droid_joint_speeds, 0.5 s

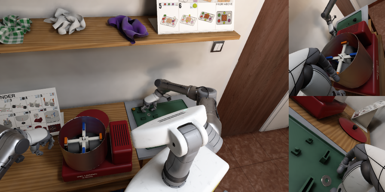R joints 35 68 -47 70 118 -58 -75, 597 -510 846, 0 2 -100, 44 90 2, 21, tips 15 25 122, 17 77 124, 6 47 80, -11 44 72. L joints 51 67 -35 125 97 -70 -20, 552 194 1128, 9 1 -100, -13 99 0, 10, tips 15 -32 134, 16 -70 136, 7 -46 80, -11 -43 71. Torso joints 805. Base. Camera -50 270 1915, 49 -55 -67, -69 -72 7

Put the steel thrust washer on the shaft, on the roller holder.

[0.00, 0.01, -0.04, 0.01, 0.02, 0.03, -0.01, 0.80, 0.000, 0.000, 0.000, 0.000, 0.000, 0.000, 0.000, 0.000, 0.000, 0.000, 0.000, 0.000, 0.00, 0.00, 0.00, 0.00, 0.00, 0.00, 0.00, 0.90, 0.000, 0.000, 0.000, 0.000, 0.000, 0.000, 0.000, 0.000, 0.000, 0.000, 0.000, 0.000, 0.001, 0.000, 0.000, 0.000]
